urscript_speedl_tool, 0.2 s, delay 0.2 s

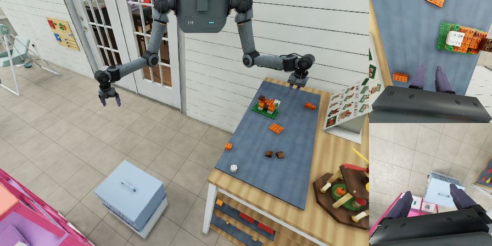R -520 781 1004, 0 100 0, 100 0 -6, 94. L 654 688 955, 0 100 0, -77 0 63, 28. Base. Camera 1698, -2 70 72, 100 2 0

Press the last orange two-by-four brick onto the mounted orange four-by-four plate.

speedl(in_tool([0.000, 0.000, 0.000, 0.00, 0.00, 0.00]), a=5) # right
rq_move(0) # right
speedl(in_tool([-0.153, -0.135, 0.075, 0.00, 0.01, 0.06]), a=5) # left
rq_move(57) # left
set_base([0.000, 0.000, 0.00])
